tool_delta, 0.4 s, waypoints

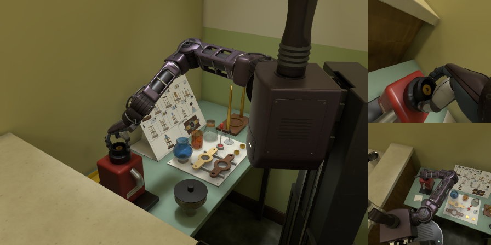R -229 610 882, 0 100 0, -96 0 27, 51, tips 11 8 104, 20 71 105, 5 71 105, -9 35 47, -18 35 42. Base. Camera 860, 0 50 87, 100 0 0

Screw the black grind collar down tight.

R500500501500500604485t504524497i499488499m500488498r500501500l500500500 B500500500
